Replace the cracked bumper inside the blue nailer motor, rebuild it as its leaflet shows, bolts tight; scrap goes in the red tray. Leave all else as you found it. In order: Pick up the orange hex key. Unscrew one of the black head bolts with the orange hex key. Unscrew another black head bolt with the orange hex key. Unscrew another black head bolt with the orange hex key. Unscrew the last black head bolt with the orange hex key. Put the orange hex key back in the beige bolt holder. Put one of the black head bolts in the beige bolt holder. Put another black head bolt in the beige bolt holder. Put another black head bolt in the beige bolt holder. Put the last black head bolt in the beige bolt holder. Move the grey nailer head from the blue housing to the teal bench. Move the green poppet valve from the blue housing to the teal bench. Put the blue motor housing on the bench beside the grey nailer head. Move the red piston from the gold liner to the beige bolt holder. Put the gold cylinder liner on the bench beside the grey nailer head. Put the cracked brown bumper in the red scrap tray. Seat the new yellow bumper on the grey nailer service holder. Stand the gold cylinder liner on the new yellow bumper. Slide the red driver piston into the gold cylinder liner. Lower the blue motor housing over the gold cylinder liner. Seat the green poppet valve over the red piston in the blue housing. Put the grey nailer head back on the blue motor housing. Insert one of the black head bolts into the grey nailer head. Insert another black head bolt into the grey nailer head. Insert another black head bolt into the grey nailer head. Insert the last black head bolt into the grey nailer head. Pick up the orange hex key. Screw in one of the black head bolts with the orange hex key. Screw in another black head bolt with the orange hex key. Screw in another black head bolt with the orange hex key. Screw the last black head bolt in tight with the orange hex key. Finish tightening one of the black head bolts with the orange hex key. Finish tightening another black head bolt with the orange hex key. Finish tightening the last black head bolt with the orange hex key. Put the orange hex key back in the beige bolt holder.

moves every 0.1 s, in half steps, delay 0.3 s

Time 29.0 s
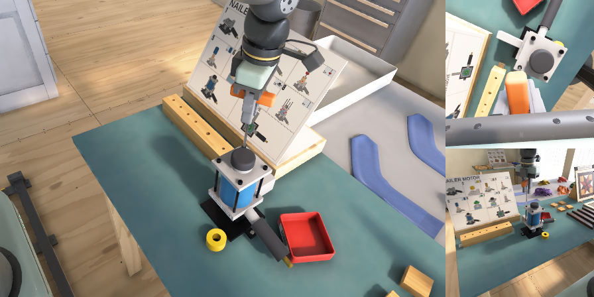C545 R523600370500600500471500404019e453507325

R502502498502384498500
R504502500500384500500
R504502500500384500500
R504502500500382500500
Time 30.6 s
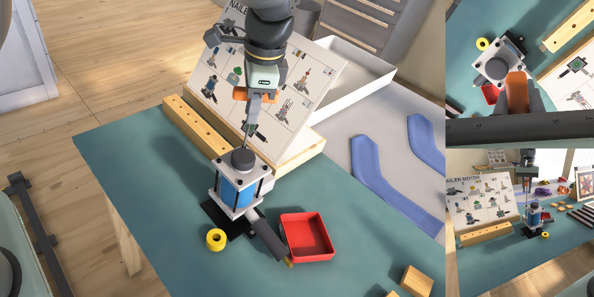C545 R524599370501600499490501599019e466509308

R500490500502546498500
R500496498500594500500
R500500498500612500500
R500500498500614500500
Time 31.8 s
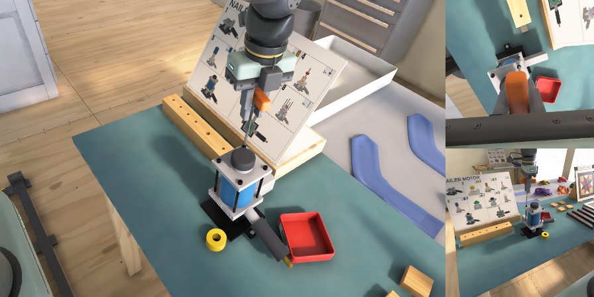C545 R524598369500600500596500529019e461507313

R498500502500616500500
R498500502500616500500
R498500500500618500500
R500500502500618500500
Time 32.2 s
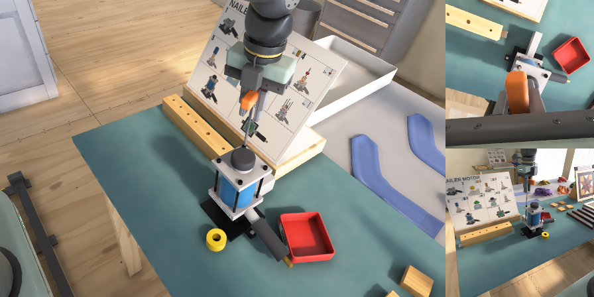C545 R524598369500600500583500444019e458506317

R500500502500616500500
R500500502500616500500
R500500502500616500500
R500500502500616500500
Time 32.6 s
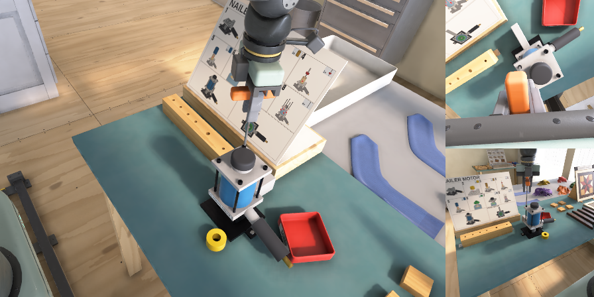C545 R524598369500600500509500400019e455506321

R502500500500616500500
R502500500500616500500
R502500502500616500500
R502502502500608498500
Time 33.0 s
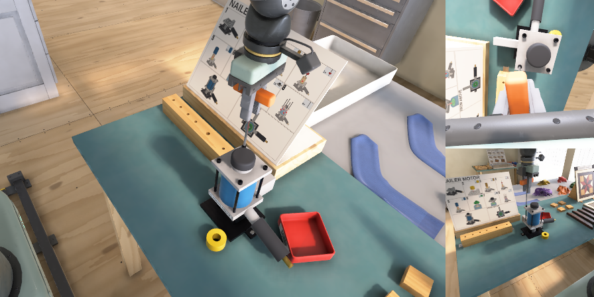C545 R524598370500600500429500430019e452506325

R500506500500566498500
R500510498500524500500
hold
hold
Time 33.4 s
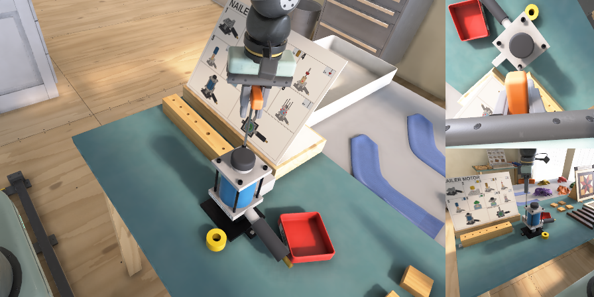C545 R524598370500600500400500503019e450507329

R500502500
hold
R500502500500492500500
R500502500500450500500
R498502500500406500500
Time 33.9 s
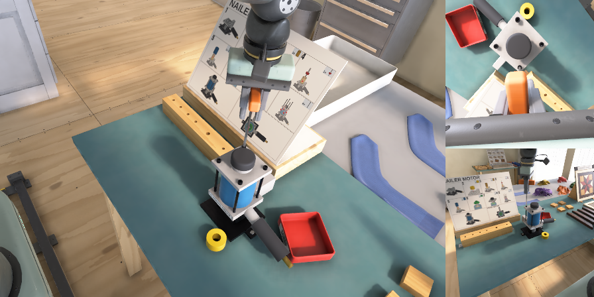C545 R524599370500600500400500508019e450507330

R498502500500386500500
R500502500500384500500
R500502498500384500500
R500502498500384500500
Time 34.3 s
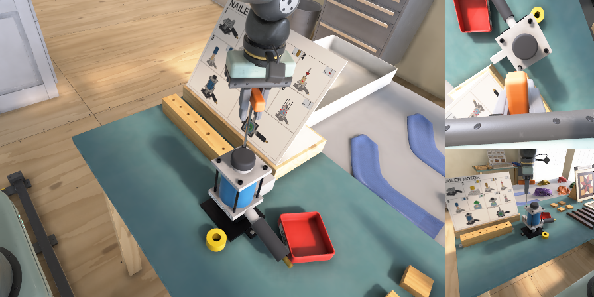C545 R524599370500600500404500472019e451507328

R500502498500384500500
R502502498500382500500
R502502498500382500500
R502502498500384498500
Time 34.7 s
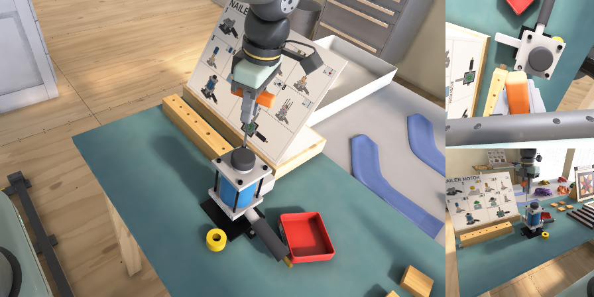C545 R523599370500600500461500408019e453506324

R502502498502384498500
R504502500502382500500
R504502500500382500500
R502502502500384498500
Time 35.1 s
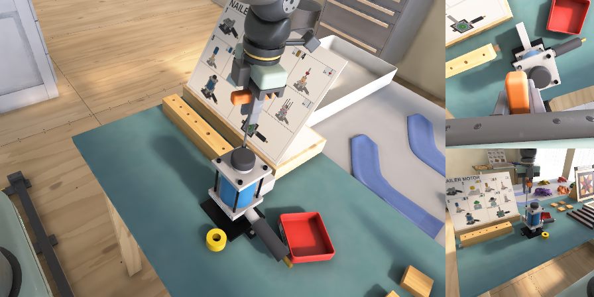C545 R523599369500600500546500411019e456506320

R502502502502384498500
R504502502502384500500
R504502502502384500500
R502502502502384500500
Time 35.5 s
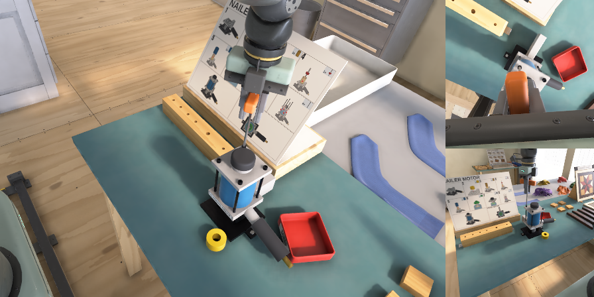C545 R524599369500600499598500480019e459506316

R502502502502382500500
R502502504500382500500
R500502504500384500500
R500502502502384500500e521508473
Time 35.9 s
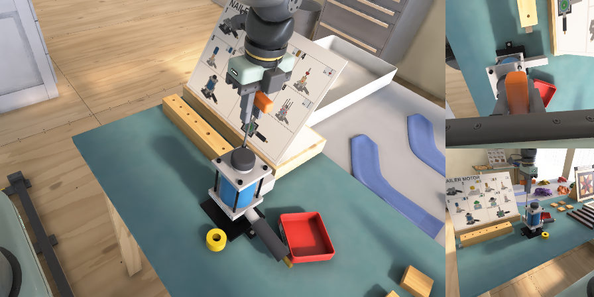C545 R524599369500600500578500563019e462507312

R500502502502384500500
R500500502500392500500
R500488502500432500500
R500474500
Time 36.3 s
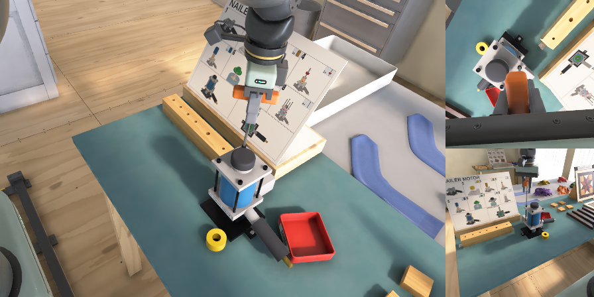C545 R524599369500600500501500600019e466509308

R500464498500510502500
R498464496500532502500
R498474490500562500500
R498486482500588500500
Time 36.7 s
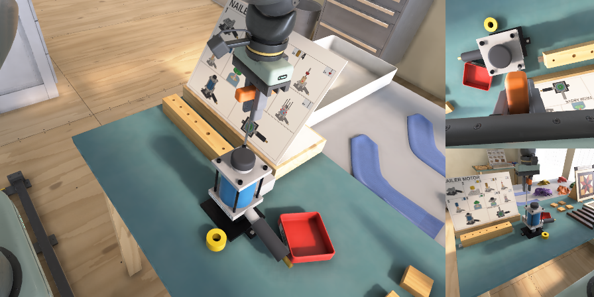C545 R525597370501600500451500587019e468509305

R497496480500604500500
R497498480498610500500
R497498480498610500500
R497498480500612500500
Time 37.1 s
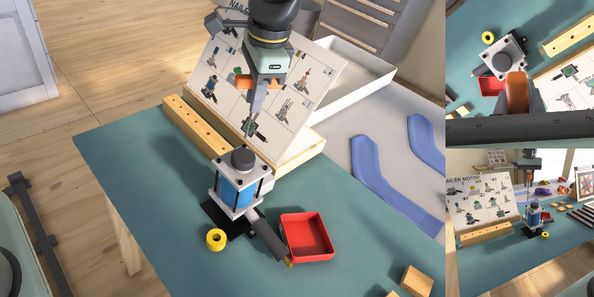C545 R524591367500600500493500600019e463507305

R497498480500612500500
R495498480500612500500
R497498480498612500500
R497496480498612500500
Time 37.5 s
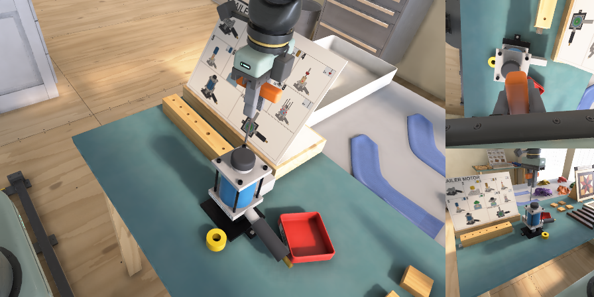C545 R524591363500600500569500572019e458504307

R497498480500612500500
R497498480500612500500
R497498480500612500500
R497500480500612500500
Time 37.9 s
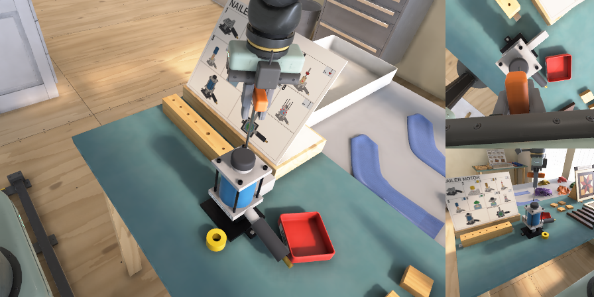C545 R523590359500600500600500495019e454502308

R495498480500612500500
R495498478500612500500
R497498480500612500500
R497498480500612500500
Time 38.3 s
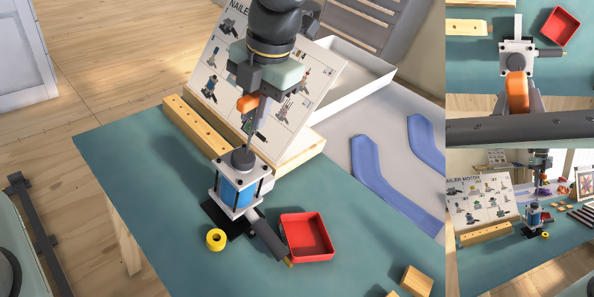C545 R523590354500600500562500422019e450501309

R497498480500612500500
R498498482500612500500
R498504486500612500500
R498510490500614500500
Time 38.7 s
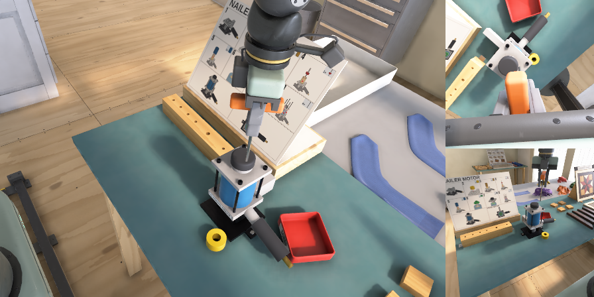C545 R522590350500600500482500402019e447500309

R500514494500614500500
R500516498500612500500
R500520500500612500500
R500520500500610500500
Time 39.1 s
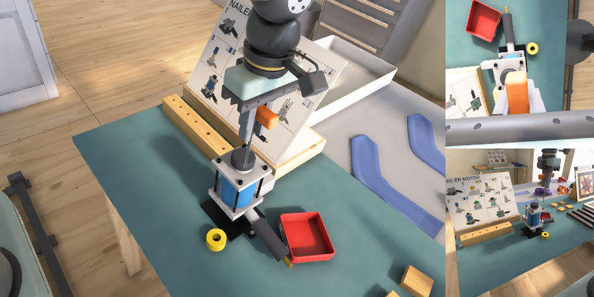C545 R521590346500600500414500450019e445499310

R500520500500606500500
R500516500500598500500e504502508
R500512500500572500500
R500508498500546500500
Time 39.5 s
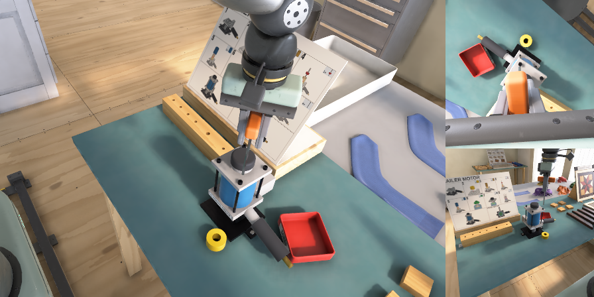C545 R522595346500600500405500531019e445500313

R498504500500522500500
hold
R500500500
hold
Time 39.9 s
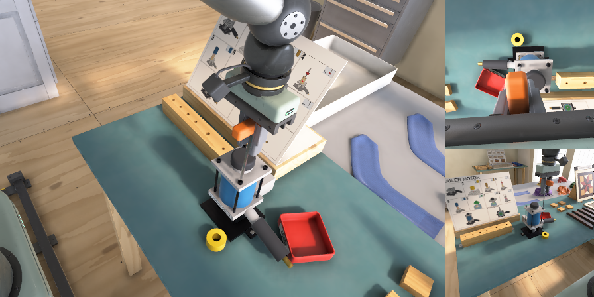C545 R522597346500600500436500577019e445500315

hold
R500506500
R500512500
R502514500
R502510500
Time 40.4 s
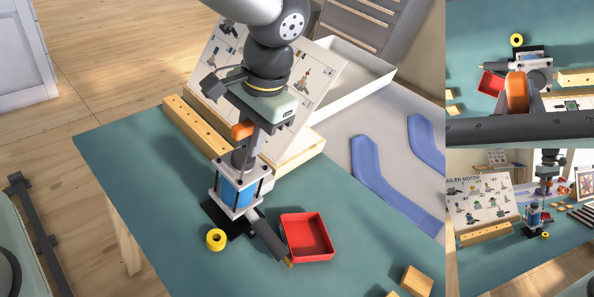C545 R521598346500600500438500579019e445500315

R500506500
hold
hold
hold
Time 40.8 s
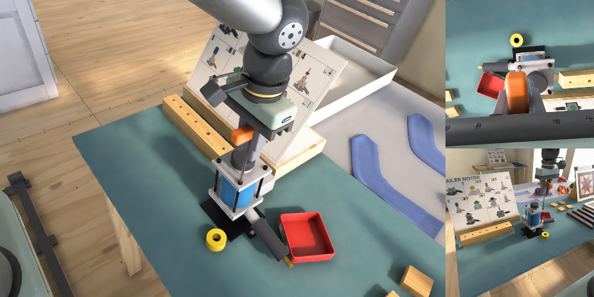C545 R522600346500600500438500579019e446501316

R500502502500454500500
R498502502500406500500
R498502502500388500500
R498502500500386500500
R498502500500388500500
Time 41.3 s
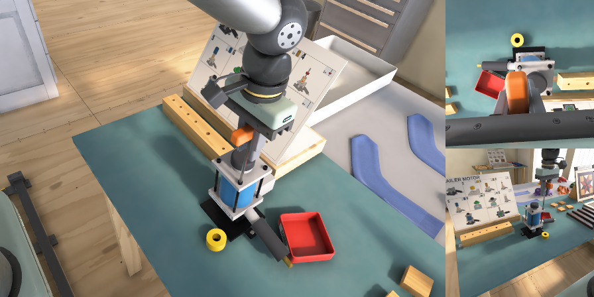C545 R521600346500600500428500570019e447501315

R498502500500388500500
R498502498500386500500
R500502498500386500500
R500502498500388500500
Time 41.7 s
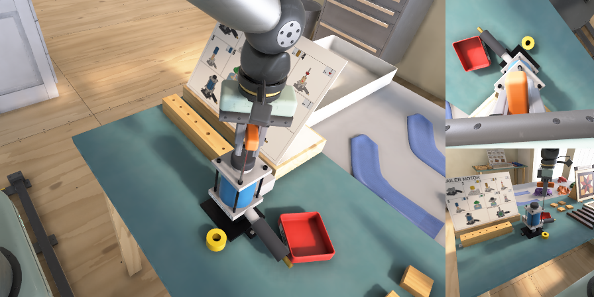C545 R521600346500600500400500493019e448500313

R500502498500388500500
R500502498500388500500
R500502498500388500500
R502502498500388500500
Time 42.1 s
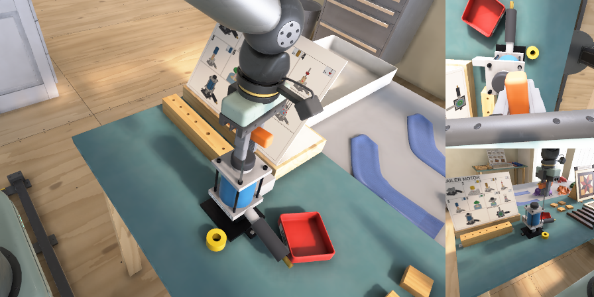C545 R520600346500600500440500420019e449500310

R502502498500388500500
R502502498500388500500
R502502498502386498500
R502502498502388498500
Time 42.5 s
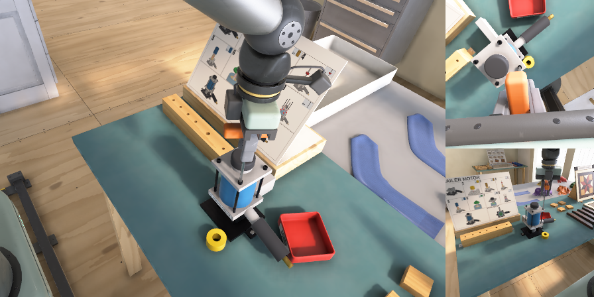C545 R520600345500600500520500402019e450500307

R504502500500388500500
R504502500500388500500
R502502500500388500500e511504480
R502502500502388498500
